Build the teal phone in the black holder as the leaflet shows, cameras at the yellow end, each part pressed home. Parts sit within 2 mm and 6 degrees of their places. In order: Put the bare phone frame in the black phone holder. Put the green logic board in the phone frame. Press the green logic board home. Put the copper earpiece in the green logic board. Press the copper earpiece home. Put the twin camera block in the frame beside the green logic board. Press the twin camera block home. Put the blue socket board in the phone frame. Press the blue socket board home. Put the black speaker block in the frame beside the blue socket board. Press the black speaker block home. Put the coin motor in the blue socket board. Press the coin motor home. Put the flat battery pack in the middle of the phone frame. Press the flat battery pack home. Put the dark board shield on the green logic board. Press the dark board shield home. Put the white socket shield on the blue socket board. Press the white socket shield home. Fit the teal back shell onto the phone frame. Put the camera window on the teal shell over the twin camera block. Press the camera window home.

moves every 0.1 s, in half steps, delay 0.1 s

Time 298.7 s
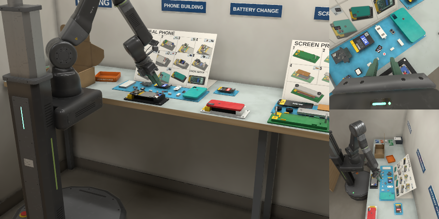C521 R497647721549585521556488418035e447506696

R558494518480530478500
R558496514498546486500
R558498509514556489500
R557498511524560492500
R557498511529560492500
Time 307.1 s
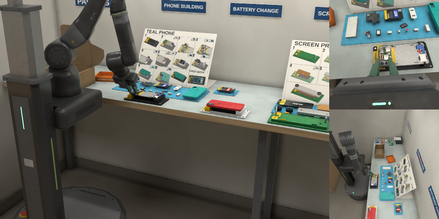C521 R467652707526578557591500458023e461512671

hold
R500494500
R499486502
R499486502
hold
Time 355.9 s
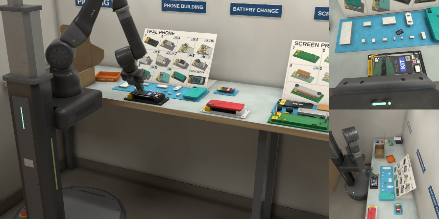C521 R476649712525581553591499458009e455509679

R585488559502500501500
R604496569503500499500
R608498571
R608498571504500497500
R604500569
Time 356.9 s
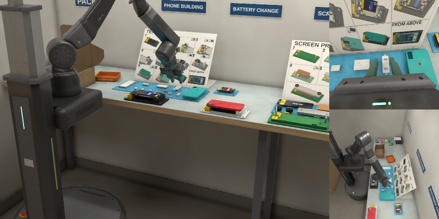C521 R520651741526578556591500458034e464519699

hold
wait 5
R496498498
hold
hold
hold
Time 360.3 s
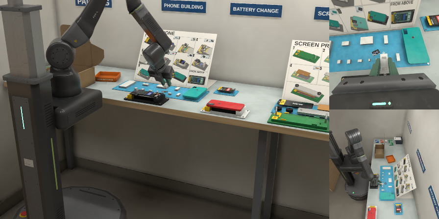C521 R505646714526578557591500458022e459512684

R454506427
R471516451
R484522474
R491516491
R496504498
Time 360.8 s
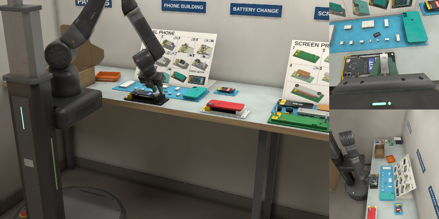C521 R496650700526578557591500458022e460512672

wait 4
R499500502
hold
hold
hold
R500502500
R500506500498500499500
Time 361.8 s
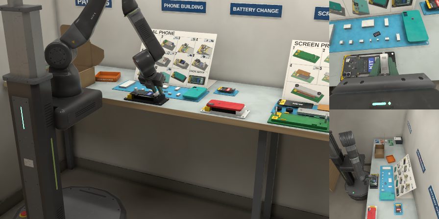C521 R496650700526578557591500458022e461512672

R498506499
R497504501
R497502501
hold
hold
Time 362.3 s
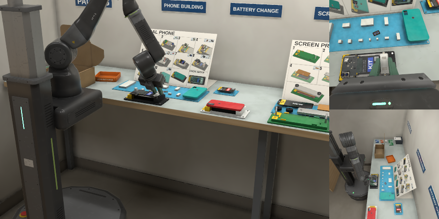C521 R496652700526578556591500458022e462513672

R498500499500500500510
R498500499500500500506
hold
R499500502
hold
R499494502
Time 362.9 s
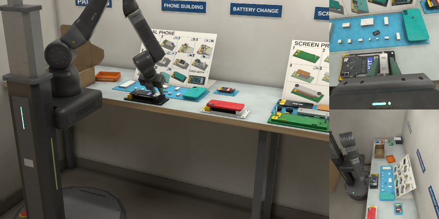C521 R496652700526578556591500458032e462513671

R499490502
R499492502
R499496502
hold
hold
R497498501500502500478
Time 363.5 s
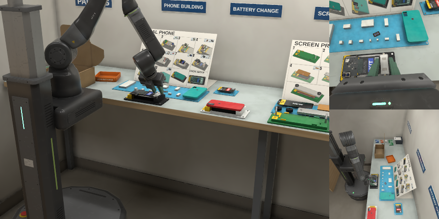C521 R497650700526578556591500458028e461512672

hold
hold
hold
hold
hold
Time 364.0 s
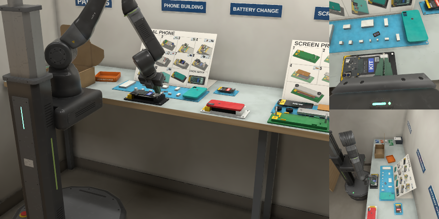C521 R496650700527578556590500457002e460512672

R500500500
R500506500
R499512502
R498516504
R499520506
R501522507
hold
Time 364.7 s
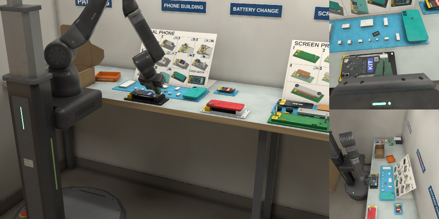C521 R497651700527578556590499457002e462513672

R501522507499500502500
R499520506
R498512504
R497504501
R497502501
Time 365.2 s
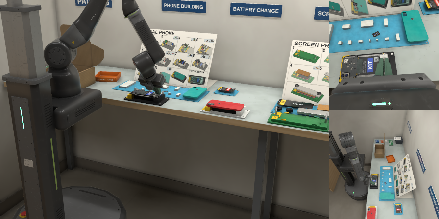C521 R497651700527577557590500457002e462514671

hold
hold
R508486506498500499540
R522470514500500500540
R554472530500500500540
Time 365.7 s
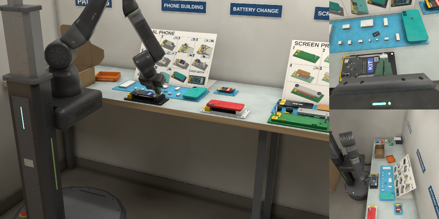C521 R497650700527578556590500457002e461512672

R586486542500498500540
R604496551500500500540
R608498553503500499540
R606498552504500497539
R603500548
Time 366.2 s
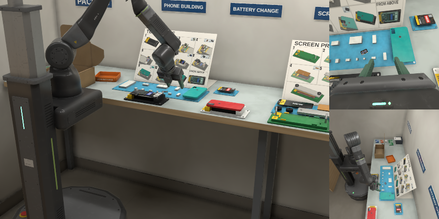C521 R520646711526578557591500458070e464516681

R588510543
R569520533
R538528517
R515530505
R502518501
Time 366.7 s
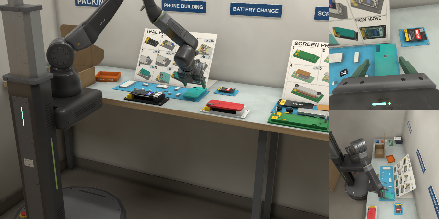C521 R542651721527577558591500458087e474526687

R498506499
hold
hold
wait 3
R496496498
hold
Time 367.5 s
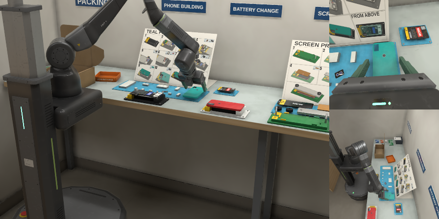C521 R542653721527577558591500458087e476528687

hold
hold
R498510499
R498518499
R500520500
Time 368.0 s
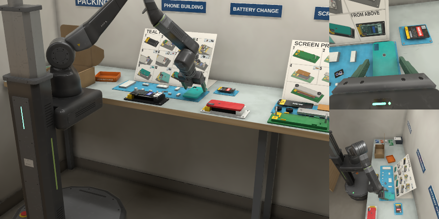C521 R542655721527577558591500458087e476529687

R500514500
R498508499
hold
hold
R498498499500500500475
hold
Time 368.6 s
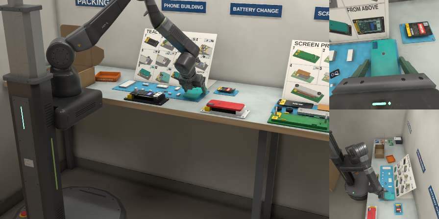C521 R542657721527577558591500458087e478531687

hold
hold
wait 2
R496496500
R496480500
R492462498501498498500
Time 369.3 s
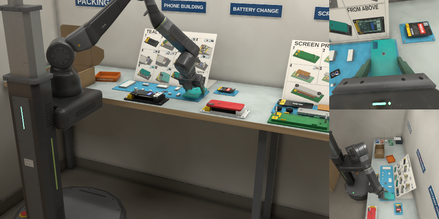C521 R542657721527577558591500458075e478531687

R472450493501486498500
R453448487500470500500
R436466485499454502500
R429486484500444500500
R428498483502442501500
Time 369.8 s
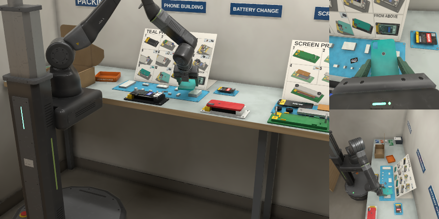C521 R531647718512577563598500482075e472523684

R426498482502440501500
R424500482500440500500
R424500482500440500500
R426500482499440502500
R426498482499440502500
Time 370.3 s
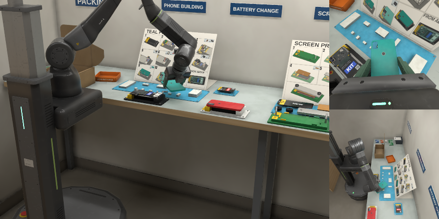C521 R512647713477576560593499536075e472524683

R427500481500440500500
R427500481500440500500
R428500479498440499500
R428500479498442499500
R427504481500454500500
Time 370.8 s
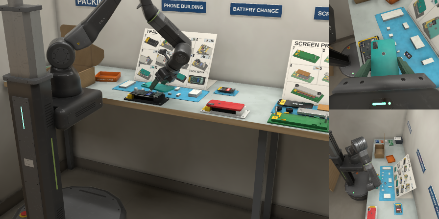C521 R494647709451577541564500577075e471524689

R433512482499470502500
R455520486500484500500
R478524495
R492516498500500500500
hold
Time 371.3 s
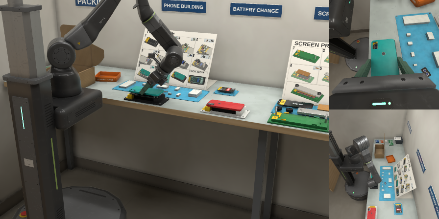C521 R480651705442577527542500591075e470524693

R498498499
hold
hold
R500504500
R500508500
R499508502
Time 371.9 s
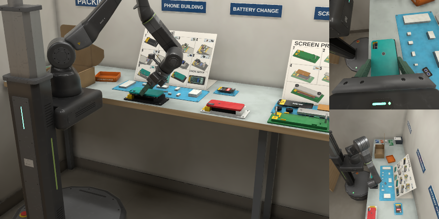C521 R480652705442577527542500591075e471524693

R497504501
R498502499
hold
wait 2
R498500499498500499500
R498502499
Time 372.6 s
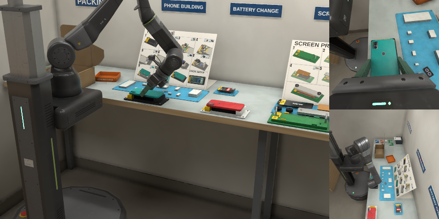C521 R480653705442577527542500591075e472525693

R497504501
R496508500
R493518501
R489530503
R489530503
R489530503
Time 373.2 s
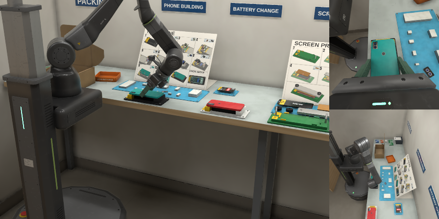C521 R480654705442577527542500591075e472526694

hold
R490528502
R493516501
R497504501
R498502499
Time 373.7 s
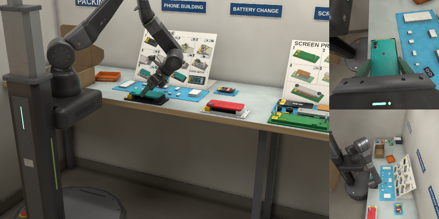C521 R480654705441576527542500591075e472526694

hold
hold
R497502501498500499511
hold
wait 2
R499488502499502497500
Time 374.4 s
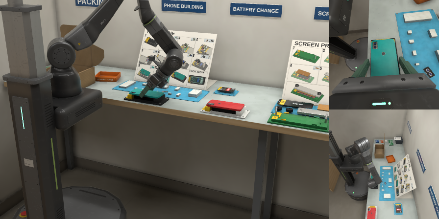C521 R480654705442577527542501591086e472526694

R504468506499506497500
R512460517500522500500
R526468533498542499500
R535482545498554499500
R539492551499560497500
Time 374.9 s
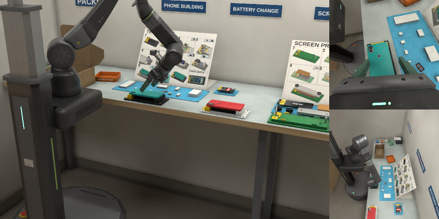C521 R484648709448578535557501582086e468521692

R539498551499562497500
R538498549496560498500
R540498549496560498500
R542500550497560496500
R539506547499560497500
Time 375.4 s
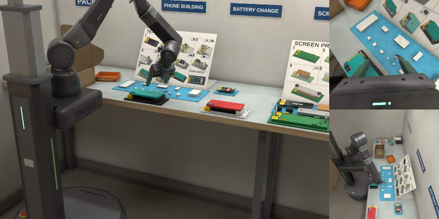C521 R495647723475579555592502539086e464517691

R537514546499556497500
R529524535499542497500
R515532519499520497500
R504526506500506500500
R499512502
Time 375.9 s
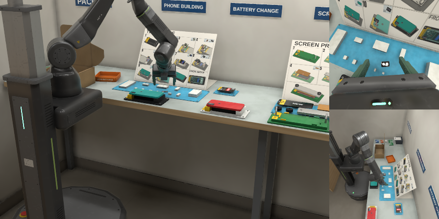C521 R504652733501580559600500498086e465519695

hold
hold
R498498499501500498460
R498498499501500498460
R498498499498500499460
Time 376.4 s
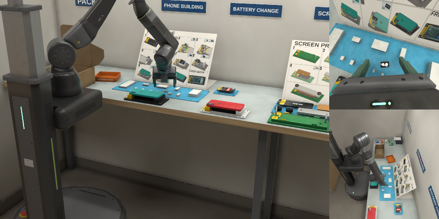C521 R504653733502580560600500497086e466520696

R498500499498500499460
R497500501500500500478
hold
R498498499
hold
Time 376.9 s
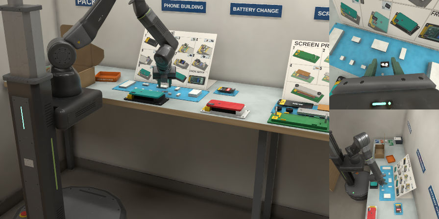C521 R504653733501581559600500497041e466520696

R498500499
R498512499
R498524499500502500500
R498526499
R498520499
R498510499501500498500
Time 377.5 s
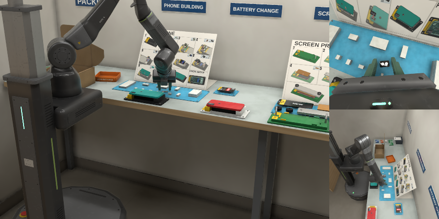C521 R504658733502581559600500497041e468523696

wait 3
R498500499500500500484
hold
R498498499
hold
hold
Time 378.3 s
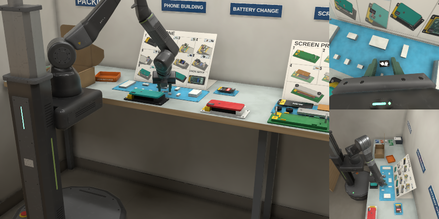C521 R504659733502580559600500497041e470524696

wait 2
R498498499500500500495
R498488499
R498468499
R483450489500508500500
R460438473500518500500
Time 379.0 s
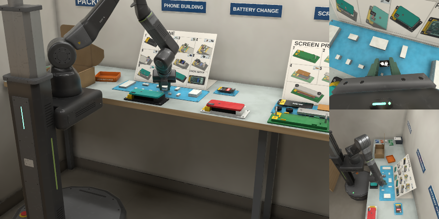C521 R504657733502580559600500497029e468521696

R434448453500526500500
R415474439500528500500
R407494432500530500500
R405500431500532500500
R409500436500528500500
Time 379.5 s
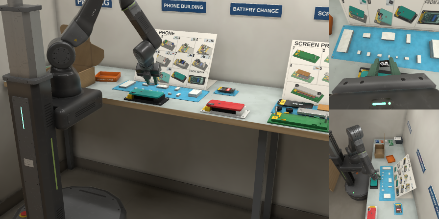C521 R486647721516580557596499474029e453508687

R421502444500520500500
R440508458500512500500
R461514476499506502500
R480514487
R491508495
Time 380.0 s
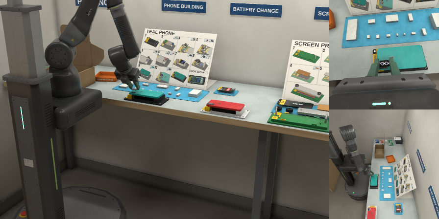C521 R468648708526580553590499457029e453506676

hold
hold
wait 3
R499500502
hold
R499500502
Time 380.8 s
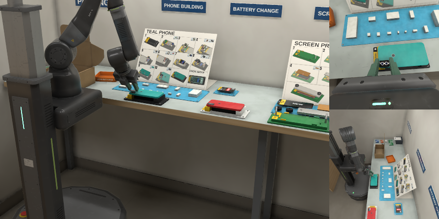C521 R467649707525581553590500457029e454508675

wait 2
R497502501
R496506500
R498506499
R498504499
R497502501
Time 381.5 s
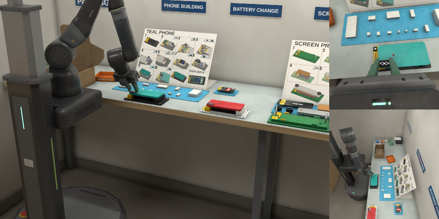C521 R467650707525581553590500457029e456509674

hold
hold
R499500502500500500510
R499500502500500500506
hold
hold
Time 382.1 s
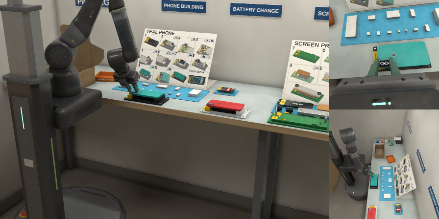C521 R467651707525581553590500457029e457509674

hold
R498494499
R498490499
R497492501
hold
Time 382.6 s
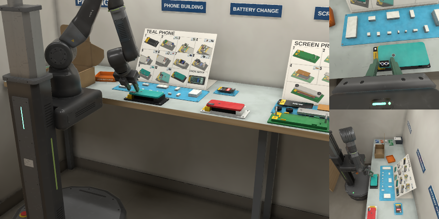C521 R467650707525581553590500457035e455508674

hold
R498500499501500498474
hold
hold
hold
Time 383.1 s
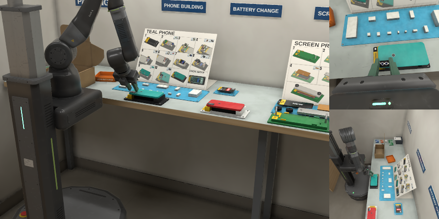C521 R467650707526580554590499457016e455508674

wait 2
R499500502
R499506502
R499512502
R498516504
R500524504
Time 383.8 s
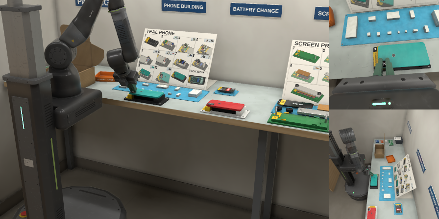C521 R467650707526580554591499458008e457509674

R501524507499500502500
hold
hold
R501522507
R500514504
R499506502
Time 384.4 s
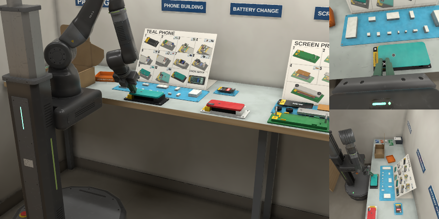C521 R467651707527579555590499457008e458510673

R497504501
hold
hold
R497484501499500502540
R494460499499500502540
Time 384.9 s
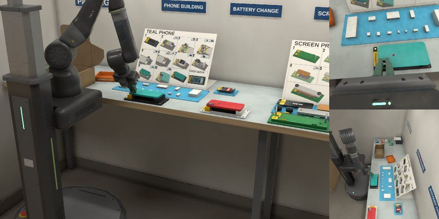C521 R467651707526580554591500457008e457509673

R477432493498500499540
R459418484498500499540
R439418474500500500540
R427428467500500500522
R429442468
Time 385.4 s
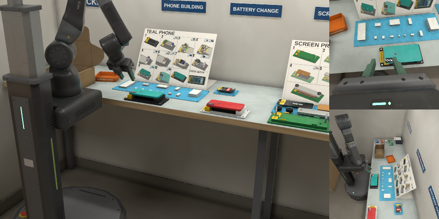C521 R459633704526580554590500457058e426494675

R439454474
R455466482
R470476489
R485488495
hold
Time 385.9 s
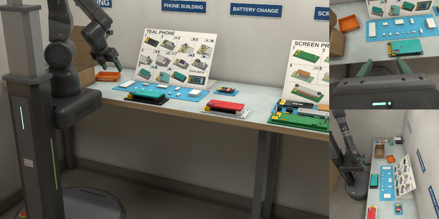C521 R444622697526580554590499457070e391489673

hold
hold
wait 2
R502500501
hold
hold
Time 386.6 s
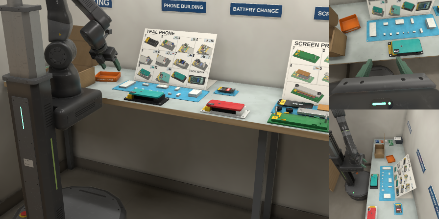C521 R444621697526580554590500457070e390489673

hold
hold
hold
hold
hold
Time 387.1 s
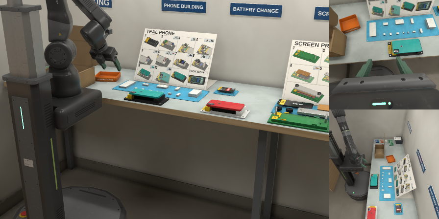C521 R444621697526580554590500457070e390489673

hold
hold
hold
hold
hold
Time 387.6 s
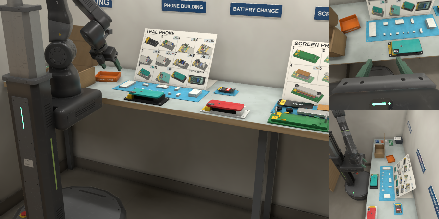C521 R444621697526580554590500457070e390489673

done
